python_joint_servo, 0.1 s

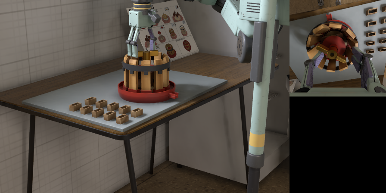R joints 40 105 -70 113 -68 101 -102, 616 144 181, 0 0 -100, -1 100 0, 82. Torso joints 570. Camera -679 1269 554, 72 -63 -30, -66 -75 -1
arm.servo_j([0.690, 1.839, -1.230, 1.974, -1.187, 1.764, -1.780])
arm.gripper.move(0.082)
torso.move(0.570)

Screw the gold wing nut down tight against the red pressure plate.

arm.servo_j([0.692, 1.846, -1.214, 2.027, -1.161, 1.758, -1.732])
